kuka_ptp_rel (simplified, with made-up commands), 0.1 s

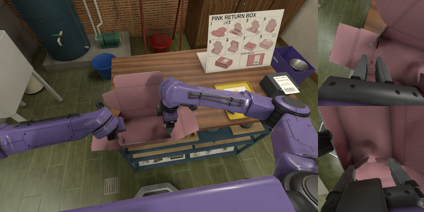R joints 62 40 102 116 -76 -109 18, 412 -85 898, 1 7 -100, 100 0 1, 89. L joints 74 50 84 131 21 98 63, 404 127 896, 32 1 -95, 13 -99 3, 26. Torso joints 787. Base. Head -9 57. Camera 116 -10 1490, 54 -8 -84, -15 -99 0

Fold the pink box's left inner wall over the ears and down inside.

R: PTP_REL {A1 -0.03, A2 0.04, A3 0.02, A4 0.00, A5 -0.01, A6 0.03, A7 -0.06}
R: GRIP(89.8)
L: PTP_REL {A1 -0.90, A2 4.45, A3 -0.16, A4 1.48, A5 0.37, A6 -7.86, A7 -4.43}
